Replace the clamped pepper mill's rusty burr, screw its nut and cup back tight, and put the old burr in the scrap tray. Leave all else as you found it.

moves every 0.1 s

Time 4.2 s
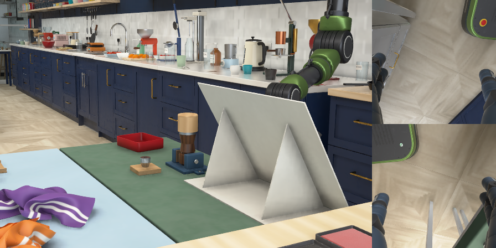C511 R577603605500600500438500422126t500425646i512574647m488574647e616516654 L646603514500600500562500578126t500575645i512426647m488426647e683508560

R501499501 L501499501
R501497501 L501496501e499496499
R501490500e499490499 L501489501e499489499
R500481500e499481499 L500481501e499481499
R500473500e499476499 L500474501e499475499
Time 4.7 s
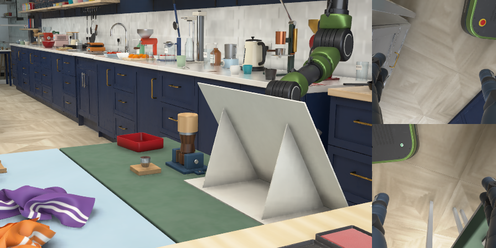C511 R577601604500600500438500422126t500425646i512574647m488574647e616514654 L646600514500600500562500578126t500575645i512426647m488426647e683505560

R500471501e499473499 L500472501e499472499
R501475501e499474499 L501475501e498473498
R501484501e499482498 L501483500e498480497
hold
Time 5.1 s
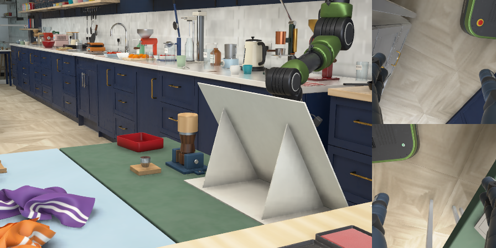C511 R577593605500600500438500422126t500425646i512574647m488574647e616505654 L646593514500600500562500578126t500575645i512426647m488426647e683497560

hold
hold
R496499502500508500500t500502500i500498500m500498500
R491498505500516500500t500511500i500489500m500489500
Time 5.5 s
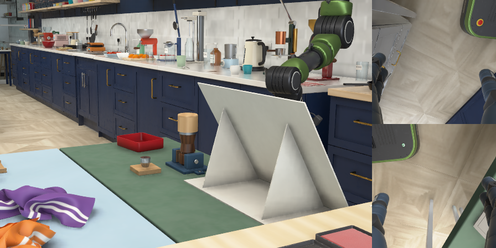C511 R577592604500600500437500422126t500426646i512573647m488573647e616505654 L646592513500600500562500578126t500575645i512426647m488426647e683496560

R483496508500527500500t500512500i500488500m500488500
R478494510500534500500t500511499i500489499m500489499
R472490512500541500500t500510499i500490499m500490499
R468485514500546500500t500508500i500494500m500494500
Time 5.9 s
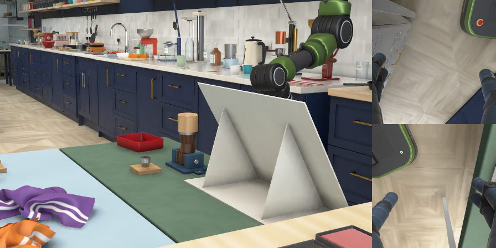C511 R571590607500600500414500448101t500440645i512558647m488558647e614505654 L646592514500600500562500578126t500575645i512426647m488426647e683496560

R464479516500551500500t500511501i500492501m500492501
R461474518500554500500t500503500i500496500m500496500
R458469519500556501500t500511500i500491500m500491500
R456466519500558501500t500526497i500480499m500480499
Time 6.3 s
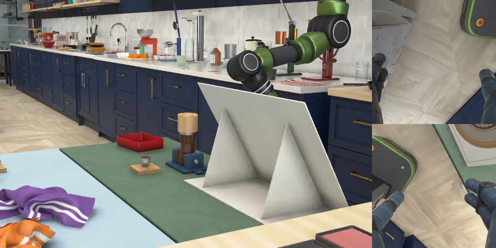C511 R558583612500600500400500505085t500449646i512551647m488551647e613505655 L646592514500600500562500578126t500575645i512426647m488426647e683496560

R455463519500559500500t500499500i500501500m500501500
R453462518500560500500i500506500m500506500
R452461517500560500500
R451461516500560500500
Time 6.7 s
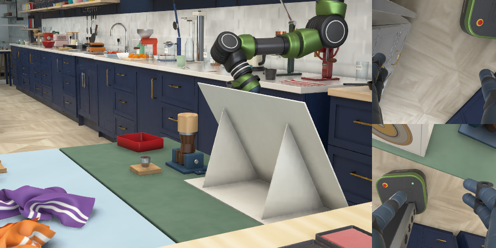C511 R542571618500600500425500567082t500450646i512549647m488549647e611505657 L646592514500600500562500578126t500575645i512426647m488426647e683496560

R451461514500559500500
R452463511500558500500
R453466507500556500500
R454470503500554501500
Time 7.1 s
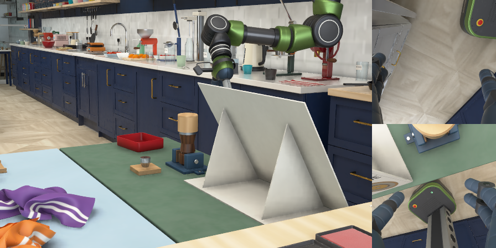C511 R526559622501600500482500598085t500448646i512551647m488551647e607504657 L646592514500600500562500578126t500575645i512426647m488426647e683496560

R454475497500551501500
R457481492500548501500
R459487487500543501500
R464492485500538501500
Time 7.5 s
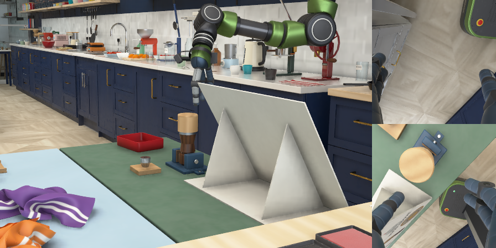C511 R511552620501600500537500593085t500448646i512551647m488551647e601503656 L646592514500600500562500578126t500575645i512426647m488426647e683496560

R469495485500531501500
R476498487500524501500
R485499491500515501500
hold
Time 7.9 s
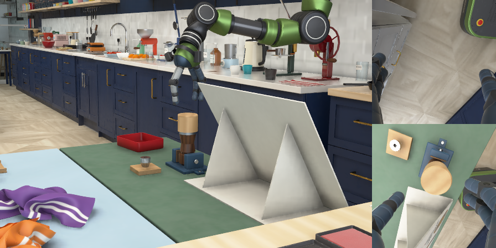C511 R502551616501600500563500577085t500448646i512551647m488551647e596502653 L646592514500600500562500578126t500575645i512426647m488426647e683496560

hold
hold
hold
hold
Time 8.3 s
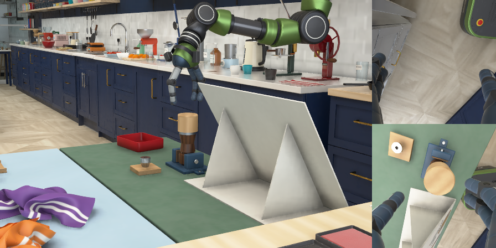C511 R501551615500600500565500576085t500448646i512551647m488551647e596501653 L646592514500600500562500578126t500575645i512426647m488426647e683496560

hold
R502498501
hold
hold
R502499501
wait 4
R502499499 B500499500
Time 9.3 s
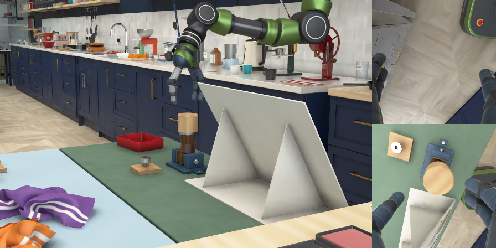C511 R502551615500600500565500576085t500448646i512551647m488551647e596502653 L646592514500600500562500578126t500575645i512426647m488426647e683496560

R502499498 B499498500
R503499496 B498496500
R503499496 B497495500
R504499495 B497494500
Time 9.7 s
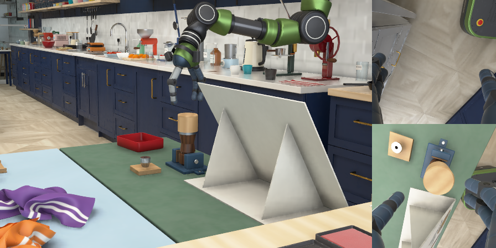C511 R502551615500600500565500576085t500448646i512551647m488551647e596502654 L645592515500600500562500578126t500575645i512426647m488426647e682496562

R505499493 B497493500
R506499491 B496492500
R507499488 B496491500
R507499488 B495490500
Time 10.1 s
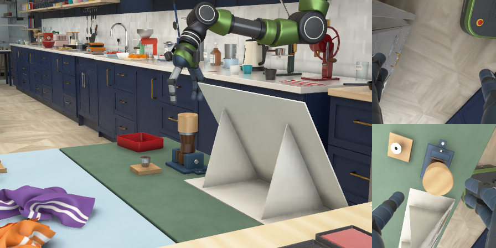C511 R501551616500600500565500576085t500448646i512551647m488551647e595502657 L644592518500600500562500578126t500575645i512426647m488426647e681496565

R508499487 B495489500
R508500486 B494488500
R509499485 B494487500
R509499484 B493486500
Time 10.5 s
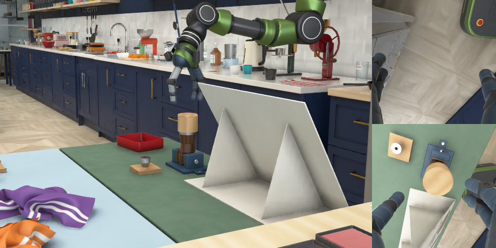C511 R501551616500600500565500576085t500448646i512551647m488551647e593502661 L642592523500600500562500578126t500575645i512426647m488426647e678496570

R510499483 B493485500
R510500483 B493485500
R510500482 B493485500
R510499482 B493485500
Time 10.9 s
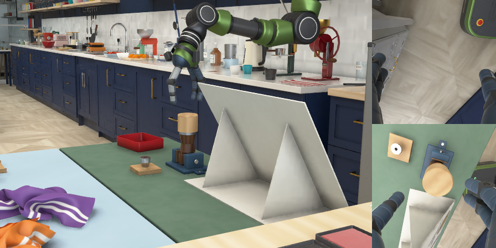C511 R501551616500600500565500576085t500448646i512551647m488551647e591502665 L639592528500600500562500578126t500575645i512426647m488426647e675496576

R511499481 B493484500
R511499481 B492484500
R511499480 B492484500
R511499481 B492484500
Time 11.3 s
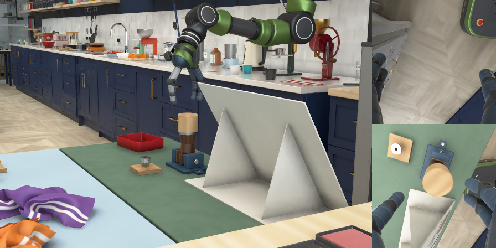C511 R501551616500600500565500576085t500448646i512551647m488551647e589502671 L636592535500600500562500578126t500575645i512426647m488426647e672496582

R511499481 B493484500
R511499481 B493484500
R511499480 B493484500
R511499481 B492484500
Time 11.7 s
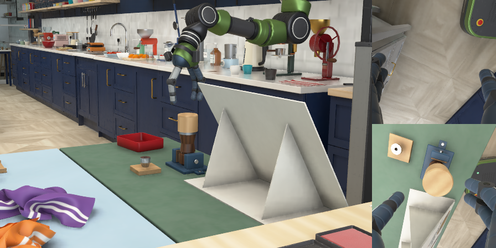C511 R501551616500600500565500576085t500448646i512551647m488551647e586502675 L632592542500600500562500578126t500575645i512426647m488426647e669496589

R511499482 B493485500
R510499484 B493486500
R509499484 B494487500
R509499484 B494487500
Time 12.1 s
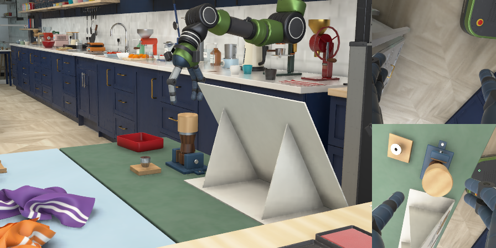C511 R501551617500600500565500576085t500448646i512551647m488551647e583502680 L629592548500600500562500578126t500575645i512426647m488426647e666496595

R509499484 B494488500
R508499486 B494489500
R507499488 B495490500
R507499489 B496491500
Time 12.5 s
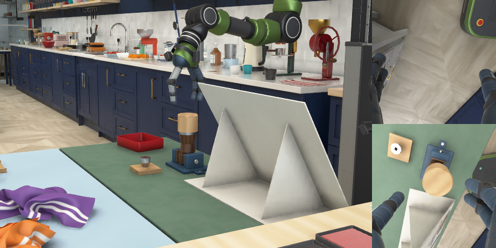C511 R501551616500600500565500576085t500448646i512551647m488551647e581501683 L627592553500600500562500578126t500575645i512426647m488426647e664496599

R506499490 B496492500
R506499491 B497493500
R505499492 B498494500
R505499494 B498495500
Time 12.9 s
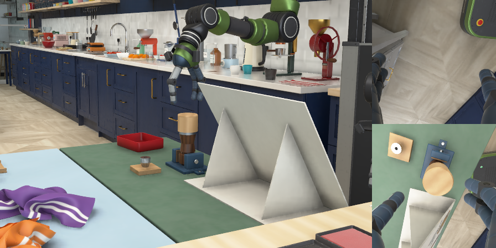C511 R501551616500600500565500576085t500448646i512551647m488551647e579501685 L625592556500600500562500578126t500575645i512426647m488426647e662496602

R503500496 B498496500
R503499498
hold
hold
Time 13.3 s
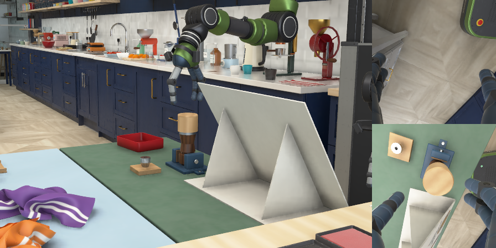C511 R501551616500600500565500576085t500448646i512551647m488551647e579501685 L625592557500600500562500578126t500575645i512426647m488426647e662496603

hold
hold
hold
hold
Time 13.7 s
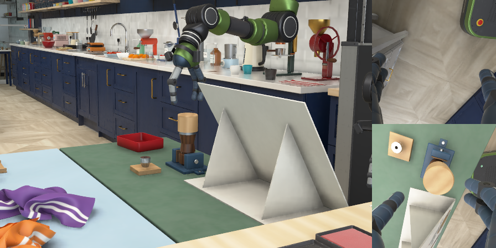C511 R502551615500600500565500576085t500448646i512551647m488551647e579501685 L625592556500600500562500578126t500575645i512426647m488426647e662496603

R502508503t500504500i500495500m500495500
R503518504
R504529505t500504500
R503534505t500504500i500495500m500495500
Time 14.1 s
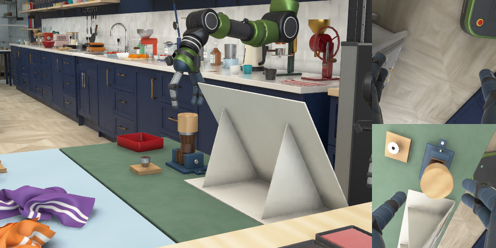C511 R502556616500600500565500576078t500452646i512547647m488547647e580501686 L625592556500600500562500578126t500575645i512426647m488426647e662496603

R503533504t500504500i500495500m500495500
R502527503t500504500i500495500m500495500
R501518502t500505500i500495500m500495500
R501511501t500505500i500495500m500495500
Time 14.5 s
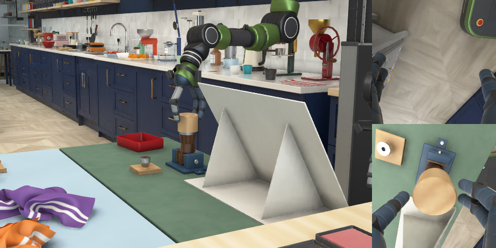C511 R503566617500600500565500576068t500456646i512541647m488541647e580502686 L625592556500600500562500578126t500575645i512426647m488426647e662496603

Rt500505500i500495500m500495500
Rt500505500i500495500m500495500
Rt500505500i500495500m500495500
Rt500505500i500495500m500495500
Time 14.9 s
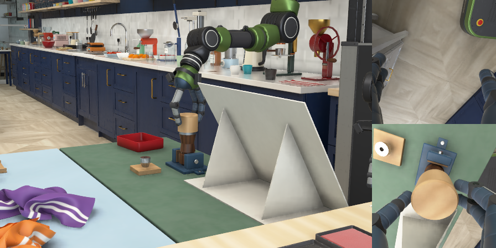C511 R503567617500600500565500576056t500463646i512536647m488536647e580502686 L625592556500600500562500578126t500575645i512426647m488426647e662496603

Rt500505500i500495500m500499500
Rt500505499i500497499m500497499
Rt500513497i500491498m500490498
Rt500521494i500484496m500483496
Rt500522494i500482496m500482496
Rt500522494i500481496m500481496
R501498501500494500500
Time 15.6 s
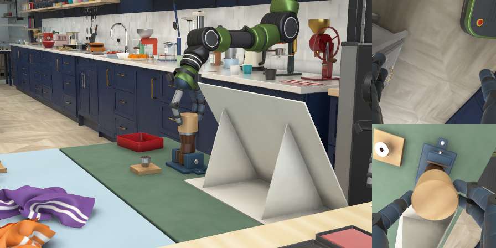C511 R503567617500600500565500576051t500466645i512534646m488534646e580502686 L625592556500600500562500578126t500575645i512426647m488426647e662496603

R501498501500483500500
R501498501500468500500
R501498501500451500500
R501498501499438500500
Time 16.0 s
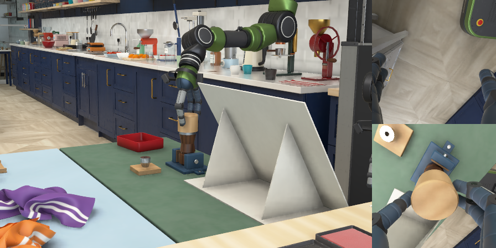C511 R503567617500600501534499594051t500465645i512533646m488533646e578501686 L625592556500600500562500578126t500575645i512426647m488426647e662496603

R500498501499430500500
R500498501499426500500
R500498501499425500500
R500498501499425499500
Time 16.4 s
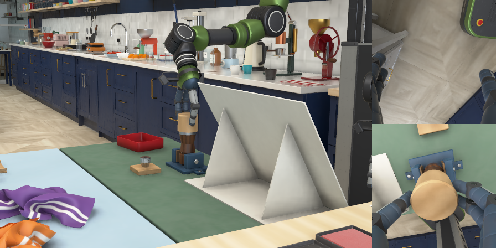C511 R503567617499600501455499589051t500465645i512533646m488533646e568497681 L625592556500600500562500578126t500575645i512426647m488426647e662496603

R500498501500426499500
R500498501500426499500
R500498501500426499500
R500498501501426499500
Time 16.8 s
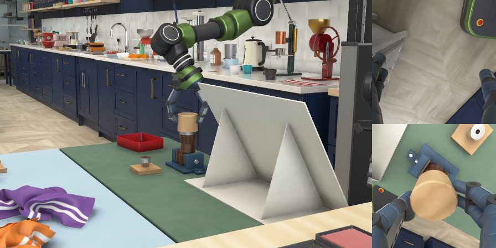C511 R503567617499600499404499527051t500465645i512532646m488533646e555488672 L625592556500600500562500578126t500575645i512426647m488426647e662496603

R500498501501426499500i500484496m500484496
R500498501501426499500
R500498501501426500500
R500498501501426500500
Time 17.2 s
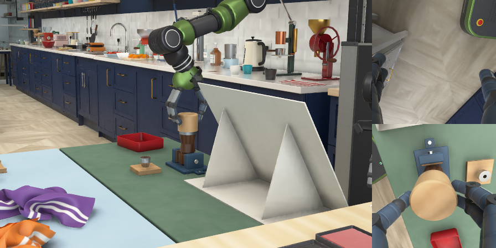C511 R503567617500600499415499447051t500464645i512532646m488532646e549478661 L625592556500600500562500578126t500575645i512426647m488426647e662496603

R500498501501426501500
R500498501501426501500
R499498501501426501500
R499498501501426501500
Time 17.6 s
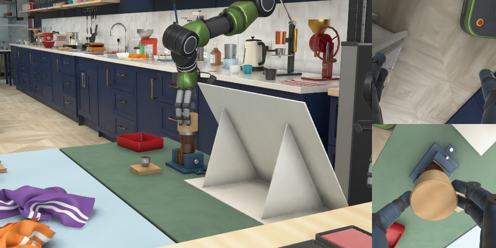C511 R503567617501600499481499402051t500464645i512532646m488532646e555481659 L625592556500600500562500578126t500575645i512426647m488426647e662496603

R499498501501425501500
R499498501500425502500
R499498501500425502500
R499498500500426502500
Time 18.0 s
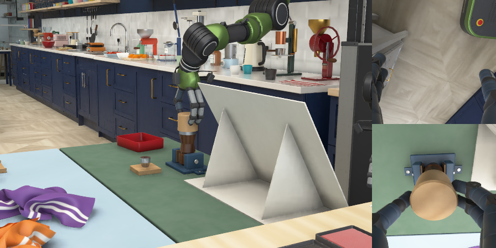C511 R503567617501600499552499414051t500464645i512532646m488533646e567491666 L625592556500600500562500578126t500575645i512426647m488426647e662496603

R499498500500426502500
R499498500500426501500
R500498500499426501500
R500498500499428501500
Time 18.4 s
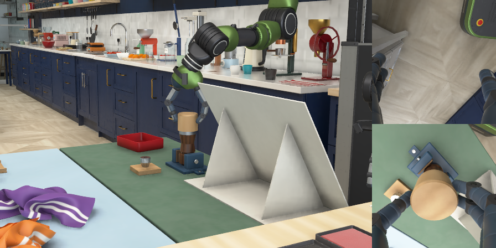C511 R503567617502600501600498491051t500465645i512532646m488533646e577499677 L625592557500600500562500578126t500575645i512426647m488426647e662496603

R500498500499431501500
R500498500499438502500
R500498500498457502500
hold
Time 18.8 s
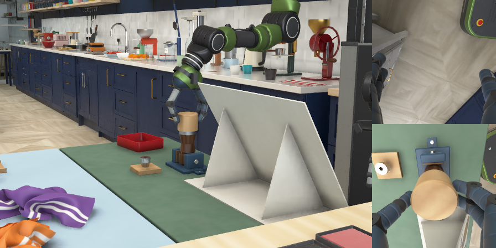C511 R503567617500600501587499549051t500465645i512533646m488533646e581501685 L625592556500600500562500578126t500575645i512426647m488426647e662496603

R500498500
hold
hold
Rt500521495m500483497
R501498500500502500500t500510498i500492499m500492499
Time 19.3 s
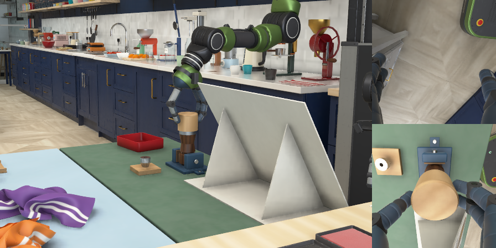C511 R503566617500600500583500555051t500466645i512533646m488534646e581502686 L625592556500600500562500578126t500575645i512426647m488426647e662496603

R501498500500505500500t500499500i500500501m500499500
R501498500500515500500t500498500i500501500m500501500
R501499500500526500500t500497500i500502500m500502500
R501500501501542500500t500496500i500503500m500503500
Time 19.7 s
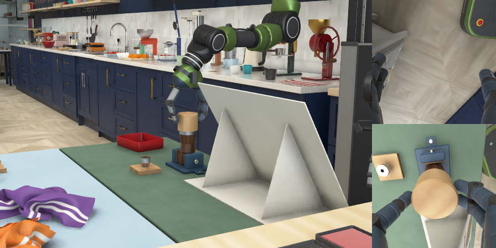C511 R503566617500600499592500539056t500463645i512536647m488536646e581501685 L625592556500600500562500578126t500575645i512426647m488426647e662496603

R501500501501556500500t500496500i500504500m500504500
R501500501501566500500i500504500
R500499500500571501500
R499499501501573501500
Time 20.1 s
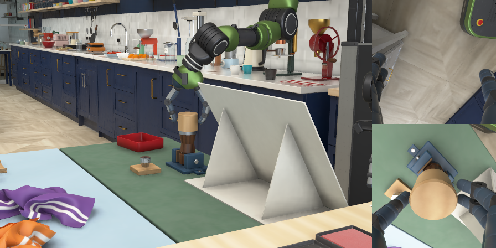C511 R503567617501600499595499469063t500460645i512540647m488540646e577499678 L625592556500600500562500578126t500575645i512426647m488426647e662496603

R499498501501573501500t500499501
R500498501501573500500
R501498501501573500500
R501499502501574499500
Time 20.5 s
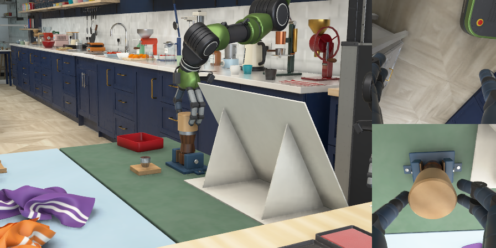C511 R503567617499600498551499414064t500459646i512540647m488540646e568492666 L625592556500600500562500578126t500575645i512426647m488426647e662496603

R501499502502574499500
R501498503501573498500
R501498502501573498500
R501498503500573498500
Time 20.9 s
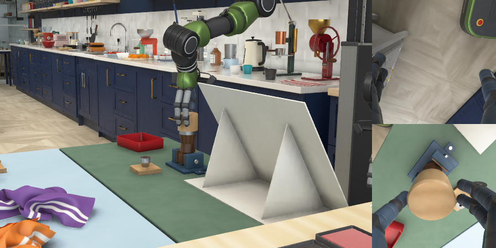C511 R502567617499600499472499404064t500459646i512540647m488540646e556481658 L625592556500600500562500578126t500575645i512426647m488426647e662496603

R501498503500573499500
R502498503500573499500
R502498502500573499500
R502498502499574499500
